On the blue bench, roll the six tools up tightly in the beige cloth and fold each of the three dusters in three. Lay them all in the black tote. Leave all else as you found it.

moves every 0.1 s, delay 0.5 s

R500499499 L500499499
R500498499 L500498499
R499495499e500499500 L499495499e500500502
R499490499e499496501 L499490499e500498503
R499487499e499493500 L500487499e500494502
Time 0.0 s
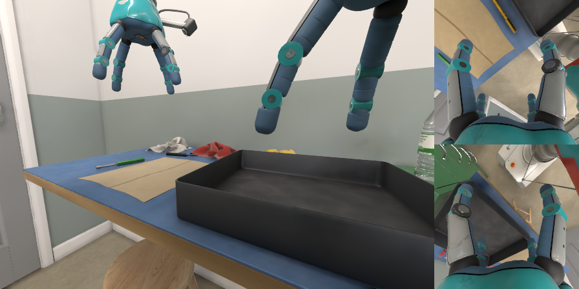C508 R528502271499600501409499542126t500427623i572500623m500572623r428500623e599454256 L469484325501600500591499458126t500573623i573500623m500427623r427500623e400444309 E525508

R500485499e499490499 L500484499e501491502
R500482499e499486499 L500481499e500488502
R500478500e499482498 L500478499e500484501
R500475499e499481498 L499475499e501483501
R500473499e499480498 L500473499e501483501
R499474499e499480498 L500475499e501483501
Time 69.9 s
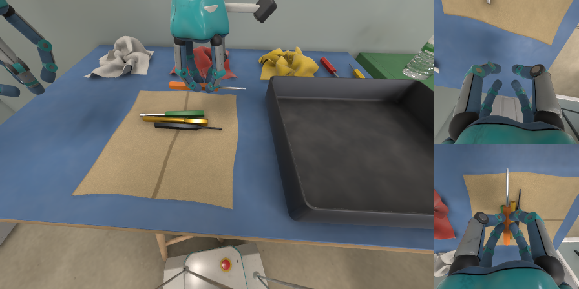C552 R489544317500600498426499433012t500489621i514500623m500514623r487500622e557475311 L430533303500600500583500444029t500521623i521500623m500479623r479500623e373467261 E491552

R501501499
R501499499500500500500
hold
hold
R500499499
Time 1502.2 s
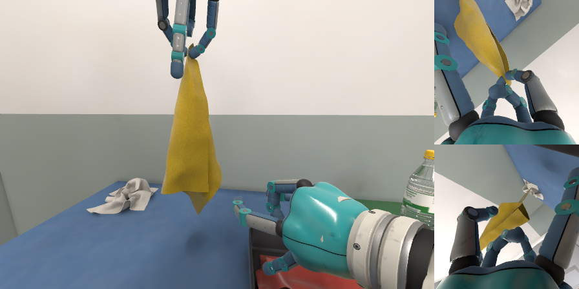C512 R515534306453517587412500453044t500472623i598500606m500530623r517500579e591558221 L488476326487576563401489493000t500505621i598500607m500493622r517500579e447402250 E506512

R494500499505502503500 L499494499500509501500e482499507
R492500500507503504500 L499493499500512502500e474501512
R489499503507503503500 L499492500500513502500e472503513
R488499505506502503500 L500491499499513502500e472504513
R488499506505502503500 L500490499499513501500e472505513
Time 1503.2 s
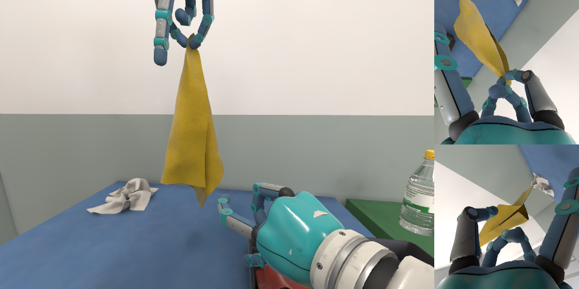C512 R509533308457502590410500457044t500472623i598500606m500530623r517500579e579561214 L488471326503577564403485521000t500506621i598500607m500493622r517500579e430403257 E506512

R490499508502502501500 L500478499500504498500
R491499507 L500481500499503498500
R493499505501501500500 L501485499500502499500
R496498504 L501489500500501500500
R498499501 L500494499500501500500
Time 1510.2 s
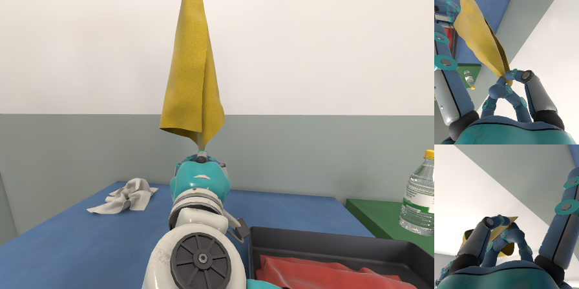C512 R493525327496481598400500496000t500499620i598500606m500512623r517500579e558552245 L488447326517577562409489539000t500506621i598500607m500493622r517500579e416406258 E506512

hold
hold
Rt500504497
hold
hold
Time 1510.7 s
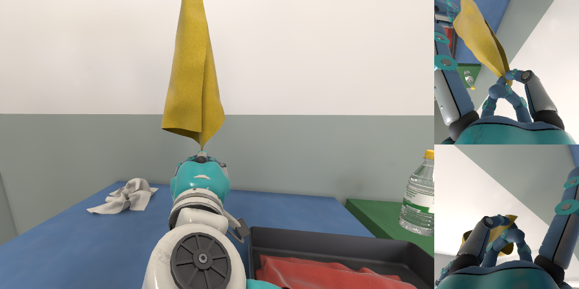C512 R493525327496481598400500496000t500497620i598500606m500509623r517500579e558552245 L488447326517577562409489539000t500506621i598500607m500493622r517500579e416406258 E506512

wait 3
R501496499497499500500 L496501502500501501500
R502493499494498499500 L492504504500503501500
R502489499491496497500 L487508506500505502500
R502487500488495497500 L484510508500506503500
R503484499486494497500 L483510509499507503500
R503483499486494497500 L483510509499507503500
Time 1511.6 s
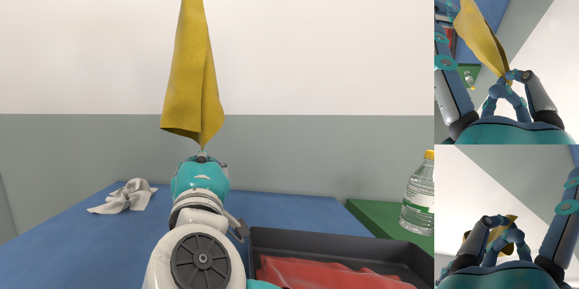C512 R493524327495485599400500495000t500497619i598500606m500509623r517500579e558552245 L487447327517577562409488540000t500506621i598500607m500493622r517500579e416406258 E506512

R504483499486494496500 L482511509500507503500
R504482498487494496500 L482511509500507503500
R504483497488494494500 L483511508500507503500
R504485497489494492500 L484511507500507503500
R504487498491493491500 L484512507500508503500
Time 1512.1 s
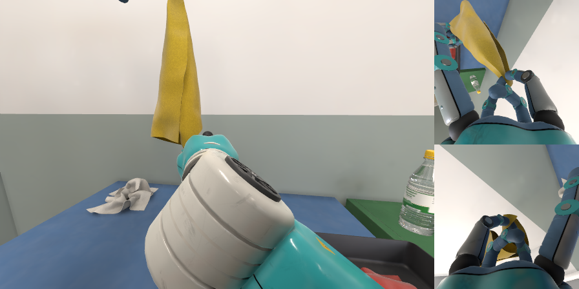C512 R494518327486506599401503486000t500497619i598500606m500509623r517500579e558551247 L479453331520578559415485550000t500506621i598500607m500493622r517500579e407411262 E506512

R504487498492493490500 L484514506500509503500
R504485497492493490500 L486515504501510503500e486509501
R504484497492492490500 L487516502502510503500
R506483496492492490500 L487516501501511503500
R506483497492493490500 L487517501501511502500
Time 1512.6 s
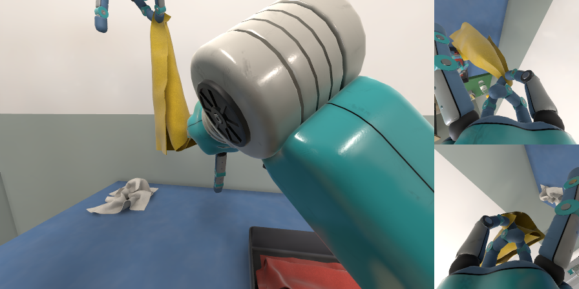C512 R497510326477531592405513472000t500497619i598500606m500509623r517500579e556545256 L469461337525579555425479563000t500505621i598500607m500493622r517500579e399416264 E506512

R505483497492493490500 L487517502502511502500
R505483497492493489500 L487518501502511502500
R506483496492493489500 L488517501501511502500
R504483496492492490500e501474519 L489517501501511503500
R503483496494492491500e530459532 L490517500501510502500
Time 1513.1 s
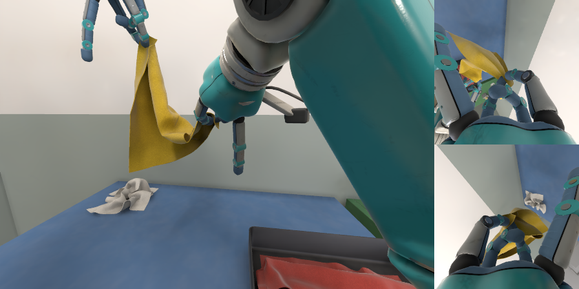C512 R500503325473548584412524458000t500497619i598500606m500509623r517500579e554535267 L463470338531579552439475575000t500505621i598500607m500493622r517500579e390423265 E506512

R506485496495492491500e540455532 L492516498501510501500
R508486496496491490500e530461522 L495516496502510500500
R505484494497490490500e521465516 L495518494502510498500
R505483494497489490500e519465513 L495519492501510496500
R505483494497489490500e515467510 L497519491501511496500
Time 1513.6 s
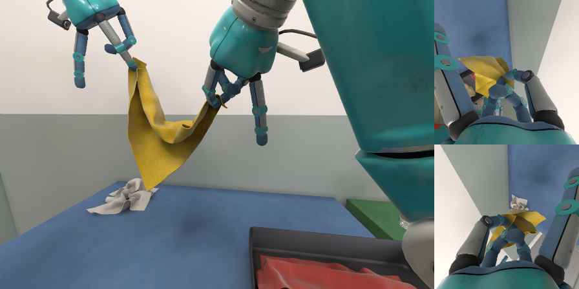C511 R502494324473564572425533442000t500497619i598500606m500509624r517500579e558518280 L457479339538580547456470585000t500505621i598500607m500493622r517500579e383429266 E506512

R505484494497489491500e512470507 L499519492501511496500
R505484494497489491500e510472505 L499520491501511496500
R505484494497489490500e509471504 L498520491501511496500
R505484493497489490500e510470503 L498519491501511497500
R504485494497490491500e509471502 L499518491501510497500
